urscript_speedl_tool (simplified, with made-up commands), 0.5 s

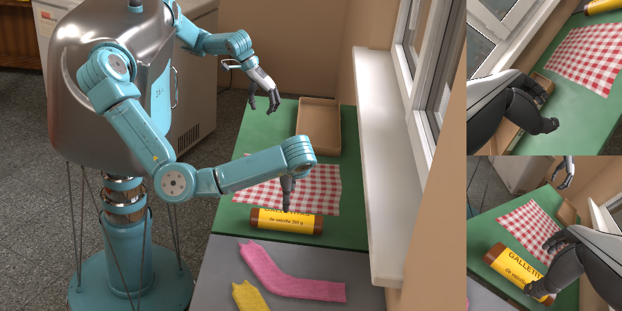R 169 847 1142, 0 100 0, 15 0 99, 76, tips 15 2 124, 21 92 125, 4 93 125. L 122 835 1599, 0 100 0, -89 0 46, 40, tips 15 -20 124, 21 -74 125, 4 -74 125. Base. Camera 955, 2 54 84, 100 -4 0

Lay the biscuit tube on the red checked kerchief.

right: speedl(in_tool([0.000, 0.000, 0.095, 0.00, 0.00, 0.00]), a=5)
right: rq_move(82)
right: set_thumb([0.000, 0.018, 0.001])
right: set_index([0.000, -0.013, 0.001])
right: set_middle([0.000, -0.004, 0.000])
left: speedl(in_tool([0.000, 0.000, 0.000, 0.00, 0.00, 0.00]), a=5)
left: rq_move(148)
left: set_thumb([0.000, 0.000, 0.000])
left: set_index([0.000, 0.000, 0.000])
left: set_middle([0.000, 0.000, 0.000])
set_base([0.000, 0.000, 0.000])
